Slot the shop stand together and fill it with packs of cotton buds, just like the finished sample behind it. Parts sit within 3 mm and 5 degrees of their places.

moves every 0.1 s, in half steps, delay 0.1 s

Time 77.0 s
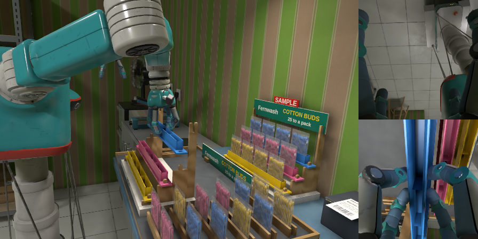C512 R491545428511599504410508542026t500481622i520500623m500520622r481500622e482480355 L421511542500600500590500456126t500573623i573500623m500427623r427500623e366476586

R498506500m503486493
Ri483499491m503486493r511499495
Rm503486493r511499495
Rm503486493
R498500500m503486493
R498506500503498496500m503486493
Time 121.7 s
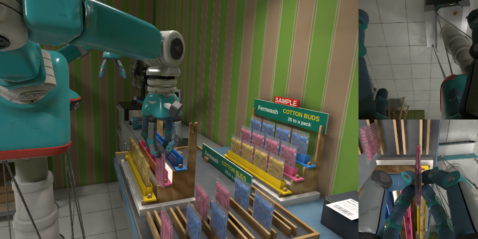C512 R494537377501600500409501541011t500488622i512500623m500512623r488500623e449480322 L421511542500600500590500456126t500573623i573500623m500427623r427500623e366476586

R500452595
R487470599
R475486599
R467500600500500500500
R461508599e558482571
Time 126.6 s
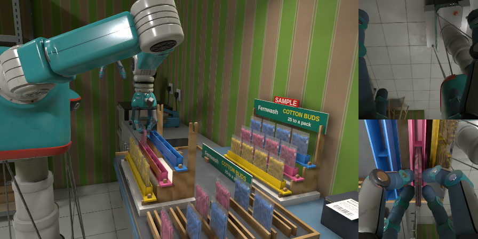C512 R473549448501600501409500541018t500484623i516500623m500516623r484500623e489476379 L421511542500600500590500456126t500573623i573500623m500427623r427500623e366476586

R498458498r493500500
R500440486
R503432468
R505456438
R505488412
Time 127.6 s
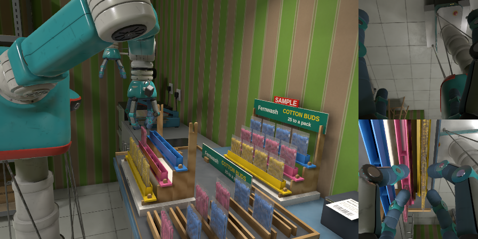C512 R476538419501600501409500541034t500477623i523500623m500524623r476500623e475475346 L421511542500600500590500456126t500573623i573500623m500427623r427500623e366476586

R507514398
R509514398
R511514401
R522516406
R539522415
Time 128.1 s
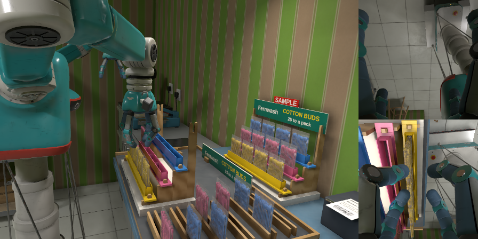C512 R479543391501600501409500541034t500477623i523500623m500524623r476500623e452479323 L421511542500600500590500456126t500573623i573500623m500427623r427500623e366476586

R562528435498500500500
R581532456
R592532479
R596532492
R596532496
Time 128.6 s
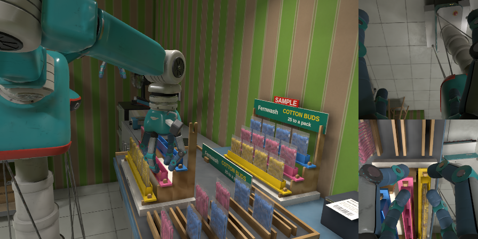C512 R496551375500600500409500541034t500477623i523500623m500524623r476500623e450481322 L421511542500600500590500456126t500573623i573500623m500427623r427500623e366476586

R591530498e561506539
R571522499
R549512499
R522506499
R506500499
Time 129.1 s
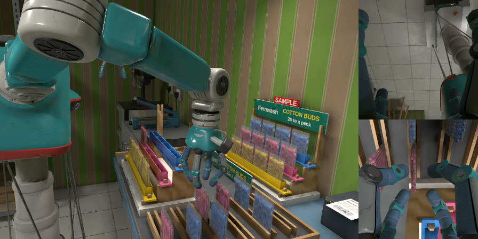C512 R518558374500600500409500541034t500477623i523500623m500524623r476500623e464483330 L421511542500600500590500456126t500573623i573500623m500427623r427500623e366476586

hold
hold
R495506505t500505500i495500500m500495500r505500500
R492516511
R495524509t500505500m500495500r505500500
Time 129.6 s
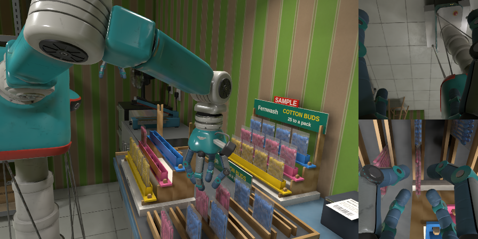C512 R518560375501600500409501541029t500479623i522500623m500522623r478500623e465483331 L421511542500600500590500456126t500573623i573500623m500427623r427500623e366476586

R497526504498500498500t500505500i495500500m500495500r505500500
R498526502t500505500i495500500m500495500r505500500
R498520502500500500500t500505500i495500500m500495500r505500500
R498510500t500505500i495500500m500495500r506500500
Rt500503500i495500500m500495500r506500500
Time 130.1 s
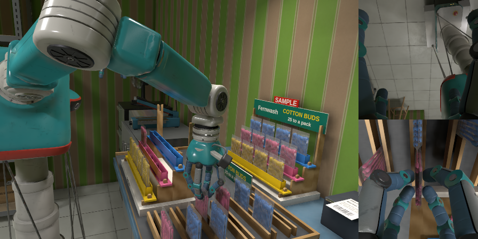C512 R518567376501600499409501541014t500487623i515500623m500515623r486500624e467485332 L421511542500600500590500456126t500573623i573500623m500427623r427500623e366476586

Rt500499500i500500499m500499500r506500500
Rt500503498i495500497m500495497r505500497
Rt500506497i492500496m500492496r507500496
Rr506500496
R500494498t500504498i493500497m500494497
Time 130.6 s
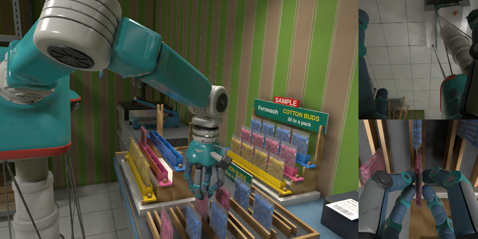C512 R518567376501600499409501541011t500488623i513500623m500513623r488500623e467485332 L421511542500600500590500456126t500573623i573500623m500427623r427500623e366476586

R500488498
R500474500
R498456500
R498434500
R498418502
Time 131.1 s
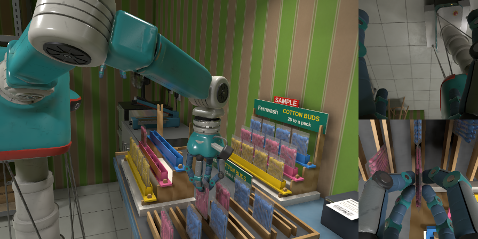C512 R518558376501600500409501541011t500488623i513500623m500513623r488500623e465483331 L421511542500600500590500456126t500573623i573500623m500427623r427500623e366476586

R491412503
R483410508
R470410514
R457416520
R443422530
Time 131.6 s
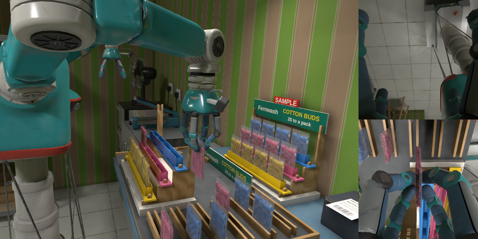C512 R513537379501600500409501541011t500488623i513500623m500513623r488500623e461480329 L421511542500600500590500456126t500573623i573500623m500427623r427500623e366476586

R433432541
R433450557
R438470574
R447490585e533478535
R452502592
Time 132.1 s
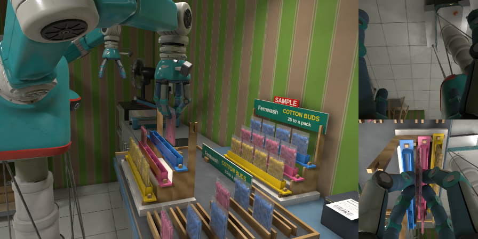C512 R495524396501600500409501541011t500488623i513500623m500513623r488500623e462475332 L421511542500600500590500456126t500573623i573500623m500427623r427500623e366476586

R455508594
R455512594
R457512595
R458512591e545480580
R462526579
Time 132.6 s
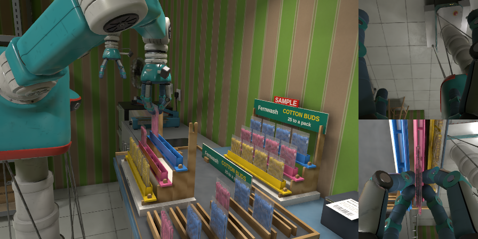C512 R485527420501600500409501541011t500488623i513500623m500513623r488500623e473471346 L421511542500600500590500456126t500573623i573500623m500427623r427500623e366476586

R470542562
R483548534
R492542511
R496524501
hold
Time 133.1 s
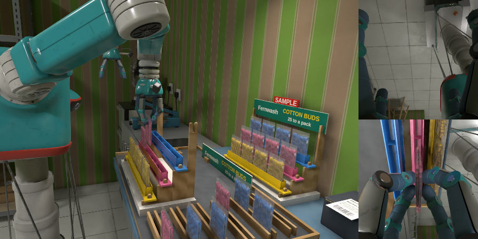C512 R479538431501600500409501541011t500488623i513500623m500513623r488500623e482472360 L421511542500600500590500456126t500573623i573500623m500427623r427500623e366476586

hold
hold
R500510498
R500524498500498500500
R498524498
R498518500
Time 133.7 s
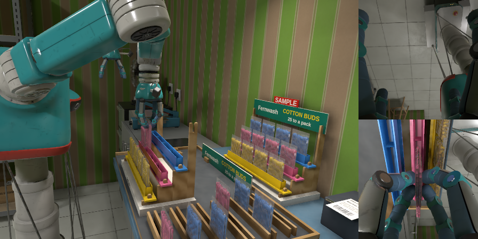C512 R479542431501600500409501541011t500488623i513500623m500513623r488500623e483474361 L421511542500600500590500456126t500573623i573500623m500427623r427500623e366476586

R498518500
R498520498
R498520498
R498516500
Ri494499497m501495497r506499496
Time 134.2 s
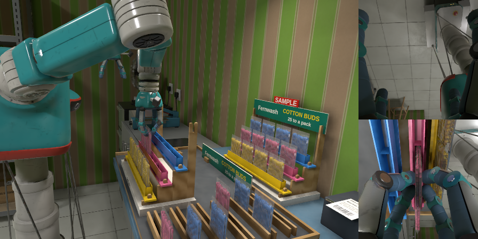C512 R479547431501600500409501541011t500488623i513500623m500513623r488500623e484476361 L421511542500600500590500456126t500573623i573500623m500427623r427500623e366476586

R498500500i494499497m501495497r506499496
Ri494499497m501495498r506499497
Ri494499497m501495498r506499497
Rt500503499i495499498m501496499r504499498
R500500500t500501499i498500499m500498499r502500499
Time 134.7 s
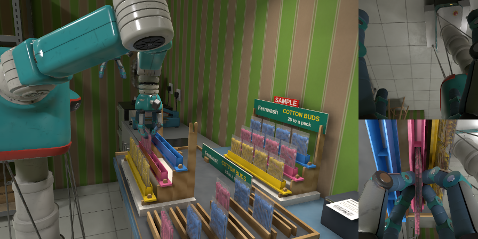C512 R479548431501600500409501541011t500488623i513500623m500513623r488500622e484477362 L421511542500600500590500456126t500573623i573500623m500427623r427500623e366476586

R502502500t500499500i501500500m500501500r499500500
Rt500498500i502500500m500502500r498500500
Rt500497500i503500500m500503500r497500500
Rt500496500i504500500m500504500r496500500
R498494500t500490500i510500500m500510500r490500500
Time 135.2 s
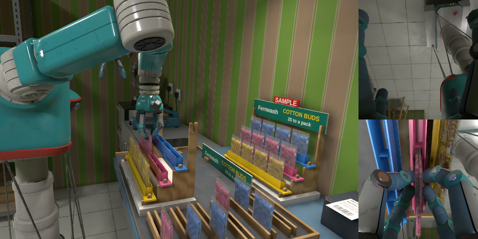C512 R480549431501600500409501541016t500486623i515500623m500515623r486500623e484477362 L421511542500600500590500456126t500573623i573500623m500427623r427500623e366476586

R498478500i508500500m500507500
R498458500
R502436498i502500500e483470489
R509422495e480466487
R528422486e479476479
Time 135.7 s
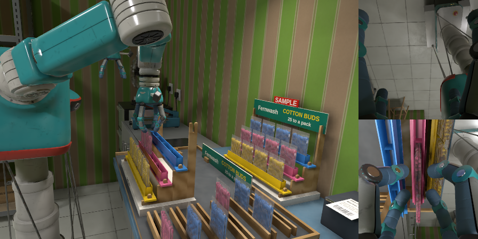C512 R480539431501600500409501541033t500476623i524500623m500523623r476500623e481471360 L421511542500600500590500456126t500573623i573500623m500427623r427500623e366476586

R550436477e482488473
R570466466
R585492460
R591510457
R594516455
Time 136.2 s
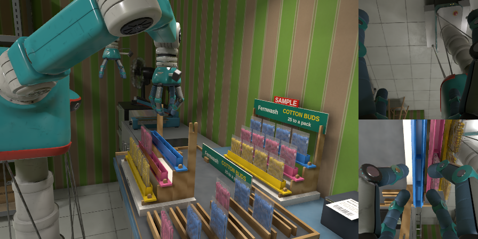C512 R498528423501600500409501541034t500476623i524500623m500523623r476500623e478473353 L421511542500600500590500456126t500573623i573500623m500427623r427500623e366476586

R591516457
R592516455
R588518453500502498500
R585524448
R568534439e503514494
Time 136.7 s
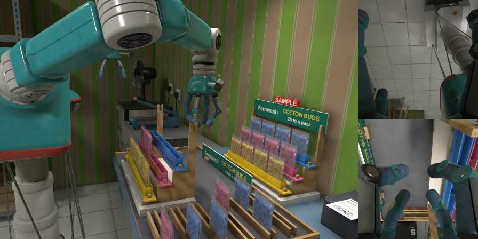C512 R520533412500600500409500541034t500476623i524500623m500523623r476500623e480477352 L421511542500600500590500456126t500573623i573500623m500427623r427500623e366476586

R549546430
R527554425
R508560422
R498562421
R495560426
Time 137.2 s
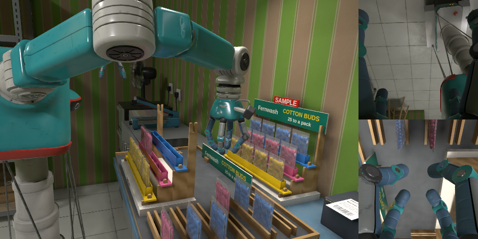C512 R532547393501600500409501541034t500476623i524500623m500523623r476500623e478483346 L421511542500600500590500456126t500573623i573500623m500427623r427500623e366476586

R495548441500500500500
R498530459
R499514480
hold
hold
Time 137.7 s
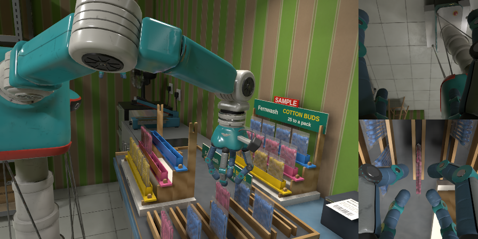C512 R532558379501600500409501541034t500476623i524500623m500523623r476500623e474486339 L421511542500600500590500456126t500573623i573500623m500427623r427500623e366476586

hold
R495506505t500504500i496500500m500496500r504500500
R494516511
R495524509t500504500i496500500m500495500r504500500
R495526503t500504500i495500500m500495500r504500500
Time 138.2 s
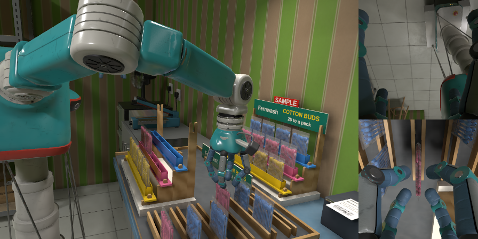C512 R531561381501600500409501541027t500479623i521500623m500520623r479500623e475487340 L421511542500600500590500456126t500573623i573500623m500427623r427500623e366476586

R498524502t500504500i495500500m500495500r504500500
R498520500t500504500i495500500m500495500r504500500
R498510500t500504500i495500500m500495500r504500500
Rt500504500i495500500m500495500r504500500
Rt500504500i495500500m500495500r505500500
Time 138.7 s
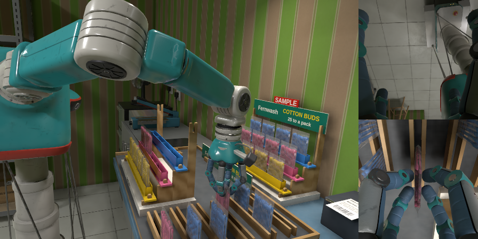C512 R531567381501600500409501541015t500485623i515500623m500514623r484500623e476489340 L421511542500600500590500456126t500573623i573500623m500427623r427500623e366476586

Rt500501500i498500499m500498499r501500500
Rt500503498i494500496m500494496r506500497
Rt500504497i493500496m500493496r506500496
R500494500i494500497
R500488500i495500498
R500474500r505500498
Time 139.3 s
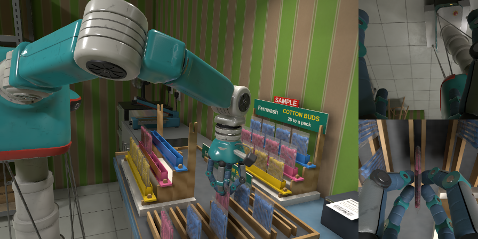C512 R531566381501600500409501541011t500487622i512500622m500511623r486500622e476489340 L421511542500600500590500456126t500573623i573500623m500427623r427500623e366476586

R500456500m500495498
R499434504
R498418514
R500416538
R501420563e517474533
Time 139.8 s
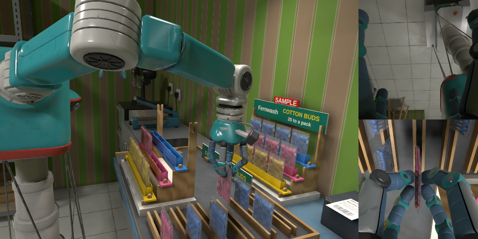C512 R531553383501600500409501541011t500487622i512500623m500512623r486500622e474485340 L421511542500600500590500456126t500573623i573500623m500427623r427500623e366476586

R499426575e522474542
R492428578e520472543
R471434572e511474532
R446442563
R422458547
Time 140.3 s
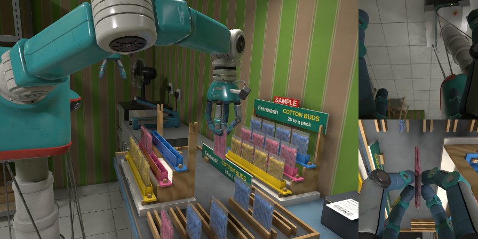C512 R527532403501600500409501541011t500487622i512500623m500512623r486500622e478477349 L421511542500600500590500456126t500573623i573500623m500427623r427500623e366476586

R406472534
R397480525
R396484521
R396488519
R402498518
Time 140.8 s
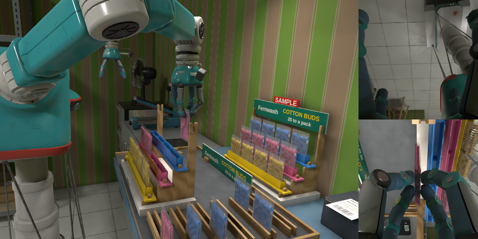C512 R501526412502600500409502541011t500487622i512500622m500511623r487500622e473473344 L421511542500600500590500456126t500573623i573500623m500427623r427500623e366476586

R421524514
R444548510
R469552503
R488544500e506506503
R496524499
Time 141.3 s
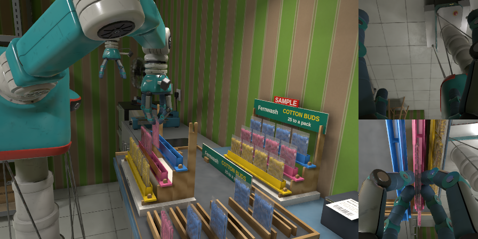C512 R486536415501600500409501541011t500487622i512500622m500511623r487500622e473474344 L421511542500600500590500456126t500573623i573500623m500427623r427500623e366476586

hold
hold
hold
R500506500502500502500
R500512498503498505500
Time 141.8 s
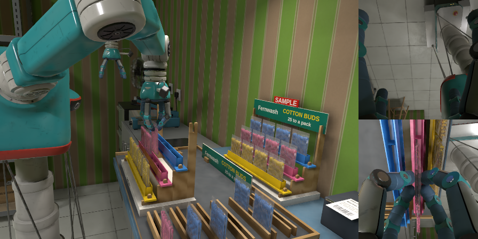C512 R486539415501600500409500541011t500487622i512500622m500511623r487500622e474475344 L421511542500600500590500456126t500573623i573500623m500427623r427500623e366476586

R498514498503498505500
R498514498504500503500
R498516500
R498516500502500500500
R498518500
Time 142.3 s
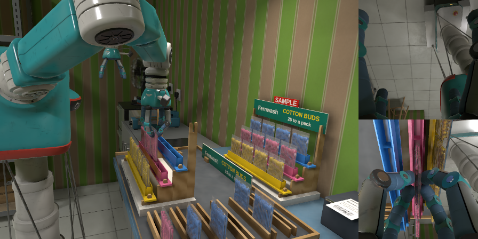C512 R486543415498600503409497541011t500487622i512500622m500511623r487500622e474477343 L421511542500600500590500456126t500573623i573500623m500427623r427500623e366476586

R498520500t500503499i496499498m500495497r504499498
R498518500
R500516500
Ri496499498r504499498
R498502498i496499498r504499498
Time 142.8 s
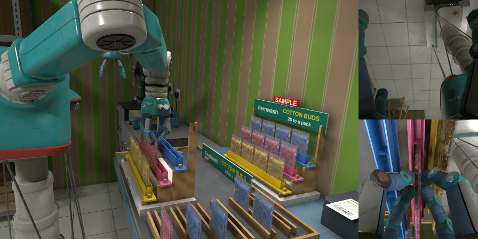C512 R486548415498600503409497541010t500487622i511500622m500511622r487500622e475478344 L421511542500600500590500456126t500573623i573500623m500427623r427500623e366476586

Ri496499498r504499498
Ri496499498r504499498
R500498500t500502499i497499499m500496499r503499499
R500500500t500501500i499500500m500499500r501500500
R500502500t500499500i501500500m500501500r499500500
R500504500t500498500i502500500m500502500r498500500
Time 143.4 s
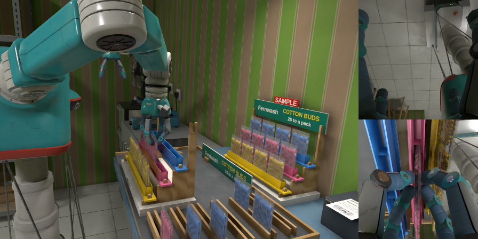C512 R486548415498600503409497541011t500487622i512500623m500512623r486500622e475479344 L421511542500600500590500456126t500573623i573500623m500427623r427500623e366476586

Rt500496500i504500500m500504500r496500500
R500500500t500495500i505500500m500504500r495500500
R498494500t500491500i511500500m500510500r490500500
R498478500t500493500i509500500r493500500
R499460496r496500501
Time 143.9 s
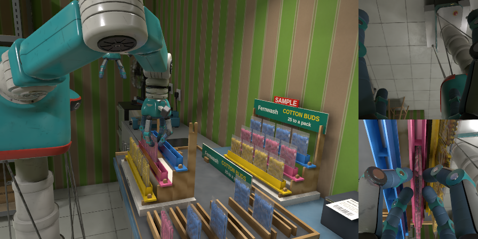C512 R486548415498600503409497541026t500479623i520500622m500519623r479500622e475478344 L421511542500600500590500456126t500573623i573500623m500427623r427500623e366476586

R502442486t500499501i502500501
R506438471i501500501
R511466441
R514502417498500500500
R516524407
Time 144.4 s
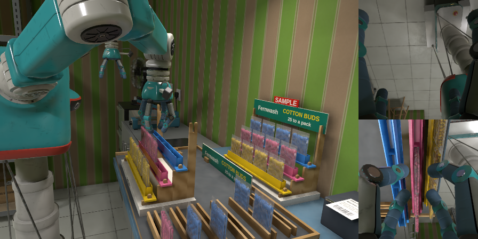C512 R488538406498600503409497541033t500476623i524500623m500523623r477500623e465477334 L421511542500600500590500456126t500573623i573500623m500427623r427500623e366476586

R518530406498500498500
R518532406
R518532408498500498500
R518532408
R518532408
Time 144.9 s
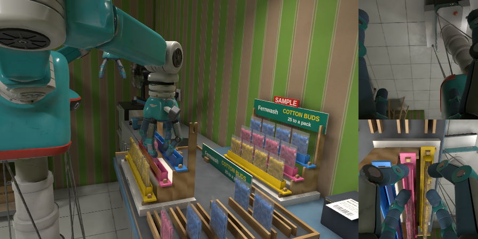C512 R493547380499600502409499541033t500476623i524500623m500523623r477500623e449481321 L421511542500600500590500456126t500573623i573500623m500427623r427500623e366476586

R516530407498500498500e453510477
R516530407
R518530408498500498500
R517530414
R514522433
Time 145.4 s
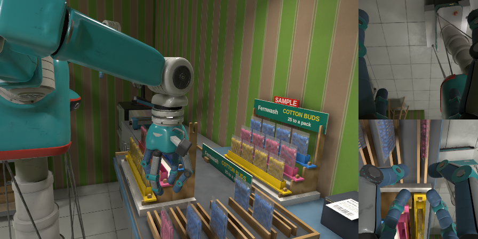C512 R497555357500600501409500541033t500476623i524500623m500523623r477500623e439482317 L421511542500600500590500456126t500573623i573500623m500427623r427500623e366476586

R509514455
R504506476
hold
hold
hold
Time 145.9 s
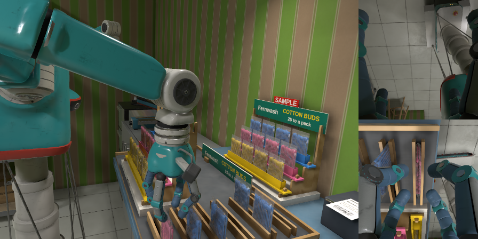C512 R499559346500600501409500541033t500476623i524500623m500523623r477500623e437482316 L421511542500600500590500456126t500573623i573500623m500427623r427500623e366476586

hold
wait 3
R497506506498502500500t500506500i494500500m500496501r505500500
R495516509
R495524507t500506500i494500500m500495500r505500500
R497528504t500506500i494500500m500494500r505500500
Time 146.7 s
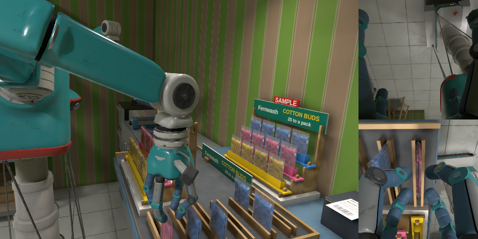C512 R499561347501600500409501542026t500481624i520500624m500521624r480500623e438482316 L421511542500600500590500456126t500573623i573500623m500427623r427500623e366476586

R498526502500500498500t500506500i494500500m500494500r505500500
R498520500t500506500i494500500m500494500r505500500
Rt500506500i494500500m500494500r506500500
R498502498t500500499i499500499m500498499r506500499
Rr506500500
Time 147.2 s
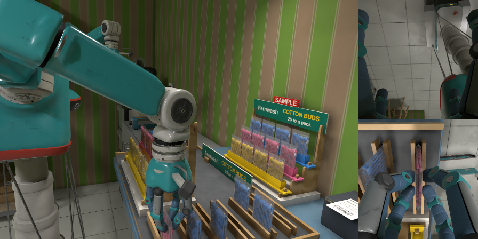C512 R499567348502600499409502542013t500488624i514500624m500514624r487500624e440482317 L421511542500600500590500456126t500573623i573500623m500427623r427500623e366476586

Rt500506497i492500496m500493497r505500497
Rt500509497i489500496m500491496r506500496
hold
R500496500t500506498r506500497
R500490500
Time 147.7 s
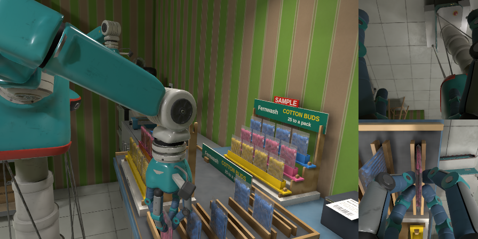C512 R499567347502600499409502542010t500489624i512500624m500513623r488500623e440482317 L421511542500600500590500456126t500573623i573500623m500427623r427500623e366476586

R500476500t500506497
R500460502
R499438506
R498424514
R494428538e494504497
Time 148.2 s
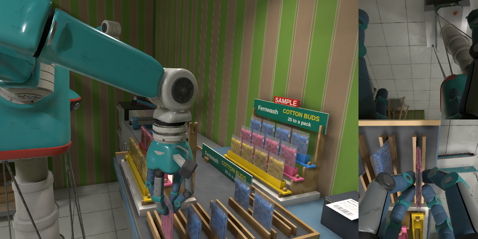C512 R499556348502600500409502542010t500489624i512500624m500513623r488500623e437481316 L421511542500600500590500456126t500573623i573500623m500427623r427500623e366476586

R490440565
R490446581
R487448585
R487450587
R487454587
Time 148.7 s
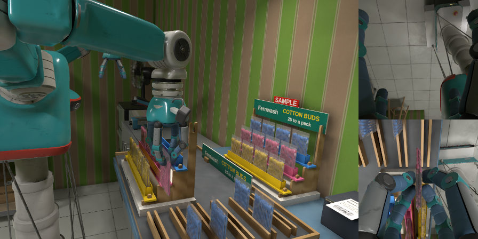C512 R496541368502600500409502542010t500489624i512500624m500513623r488500623e441481318 L421511542500600500590500456126t500573623i573500623m500427623r427500623e366476586

R487458589
R489464589
R488482591500498502500
R487506585
R489522559
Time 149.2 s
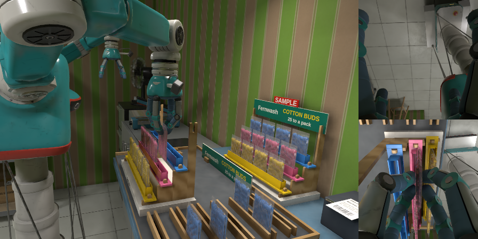C512 R493533392501600499409501541010t500489624i512500624m500513623r488500623e457478327 L421511542500600500590500456126t500573623i573500623m500427623r427500623e366476586

R494526527e520496517
R497518508
hold
Rm501493497
hold
